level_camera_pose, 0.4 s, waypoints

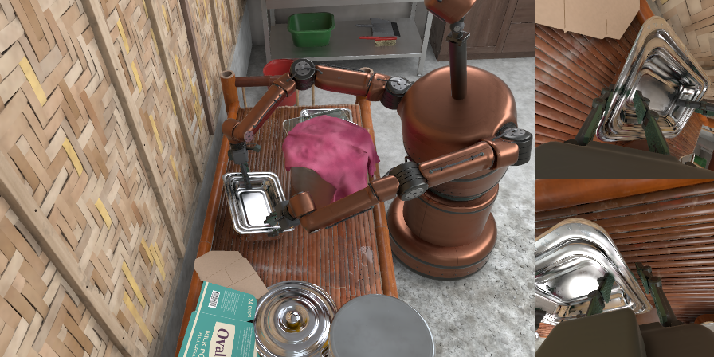R -202 1376 1385, 12 98 -14, -7 15 99, 52. L -104 1360 1104, -48 82 32, -25 -47 84, 41. Camera 1468, -6 70 71, 100 8 0
R449844596512598486493515599052 L474840526452582532475453584041

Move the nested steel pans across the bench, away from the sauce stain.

R446848595515598487494514599046 L474842525452582531474453584037
